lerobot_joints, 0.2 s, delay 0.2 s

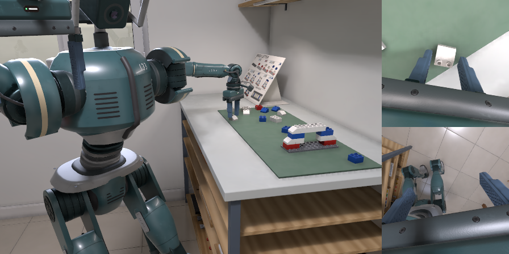R joints -7 129 42 110 -41 100 -138, 315 -273 1194, 0 0 -100, 0 -100 0, 110. L joints 93 142 -97 83 -91 85 -58, -44 698 875, 1 -1 -100, 2 -100 1, 45. Torso joints 355. Base. Camera 778 -429 1266, -67 68 -31, 72 69 -4
{"right_j1.pos": -6.7, "right_j2.pos": 129.4, "right_j3.pos": 41.6, "right_j4.pos": 110.2, "right_j5.pos": -41.4, "right_j6.pos": 100.2, "right_j7.pos": -137.6, "right_grip.pos": 100, "left_j1.pos": 93.5, "left_j2.pos": 142.2, "left_j3.pos": -97.5, "left_j4.pos": 82.7, "left_j5.pos": -91.0, "left_j6.pos": 84.6, "left_j7.pos": -58.1, "left_grip.pos": 41, "t1.pos": 355.0, "forward.pos": 0.0, "left.pos": 0.0, "turn_left.pos": 0.0}

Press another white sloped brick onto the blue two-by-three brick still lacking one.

{"right_j1.pos": -6.7, "right_j2.pos": 129.4, "right_j3.pos": 41.6, "right_j4.pos": 110.2, "right_j5.pos": -41.5, "right_j6.pos": 100.2, "right_j7.pos": -137.6, "right_grip.pos": 100, "left_j1.pos": 94.4, "left_j2.pos": 142.0, "left_j3.pos": -99.5, "left_j4.pos": 82.3, "left_j5.pos": -91.5, "left_j6.pos": 83.0, "left_j7.pos": -58.0, "left_grip.pos": 4, "t1.pos": 355.0, "forward.pos": -0.2, "left.pos": 0.1, "turn_left.pos": 0.0}
